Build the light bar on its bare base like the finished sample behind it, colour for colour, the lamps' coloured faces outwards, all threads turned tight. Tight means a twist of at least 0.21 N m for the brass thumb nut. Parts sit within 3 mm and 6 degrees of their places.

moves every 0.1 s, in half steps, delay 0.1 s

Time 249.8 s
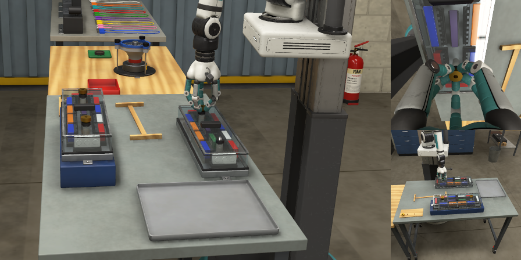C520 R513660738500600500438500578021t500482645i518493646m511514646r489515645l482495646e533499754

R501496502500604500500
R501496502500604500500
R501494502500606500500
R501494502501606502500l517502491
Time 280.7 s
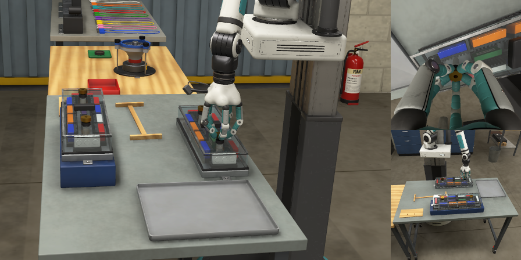C520 R525659677500600500593500537022t500481645i517494645m511515645r489516645l482494645e544506721

R503500501500604500500
R501500502500604500500
R501500502500604500500
R501500502500606500500
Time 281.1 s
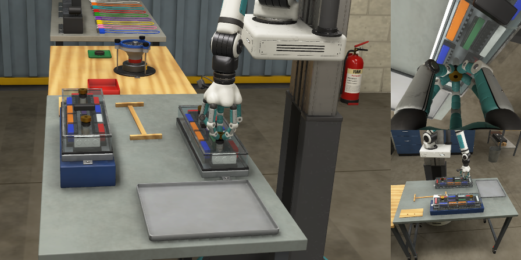C520 R525659677500600500592500462022t500481645i517494645m511515645r489516645l482494645e544506721

R501500502500606500500
R501500502500604500500
R501500502499604498500
R501500502499604498500
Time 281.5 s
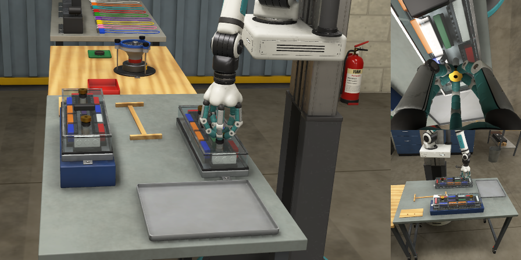C520 R525659677500600500538500408022t500481645i517494645m511515645r489516645l482494645e544506721

R501500502500604500500
R501500502500604500500
R501500502500606500500
R501500502500606500500
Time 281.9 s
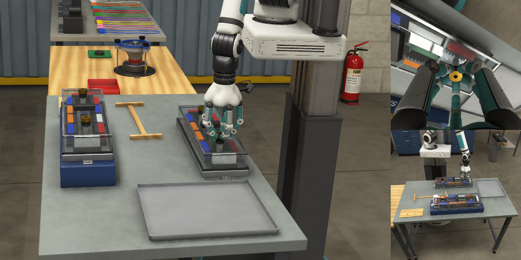C520 R525659677500600500462500407022t500481645i517494645m511515645r489516645l482494645e544506721

R501500502500604500500
R502500504498604501500
R502500504498604501500
R502500504500604500500
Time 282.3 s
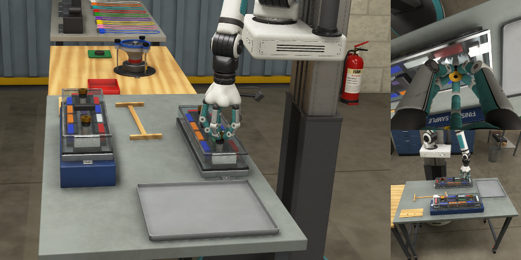C520 R525659677500600500408500461022t500482645i517494645m511515645r489516645l482494645e544506721

R502500504500604500500
R502500504500604500500
R502500504499604498500
R502500504500606500500
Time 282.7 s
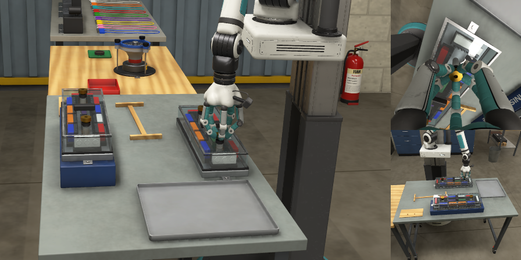C520 R525659677500600500407500536022t500482645i517494645m511515645r489516645l482494645e544506721

R502500504500606500500
R502500504500604500500
R502500504500604500500
R502500504500604500500
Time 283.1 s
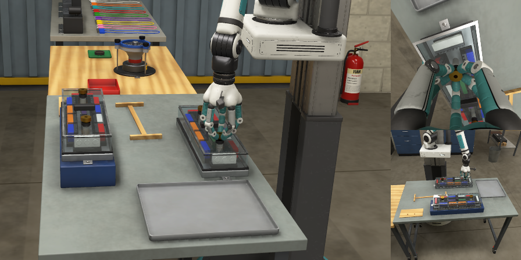C520 R525659677500600500460500592022t500481645i517494645m511515645r489516645l482494645e544506721

R502500504500604500500
R502500504500578500500
R503500503500536500500
hold
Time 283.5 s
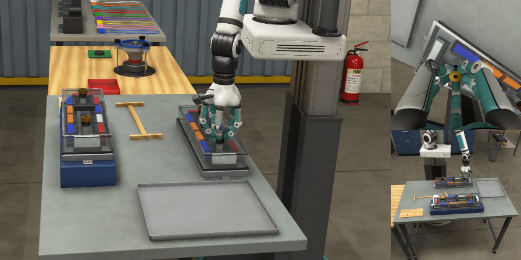C520 R525659677500600500522500598022t500481645i517494645m511515645r489516645l482494645e544506721

hold
R501498502500500500500
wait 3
Rt500510495i491505495m493490494r506487493l511503494
R503500503500502500500t500504498i496502498m497496498r502495498l504501498
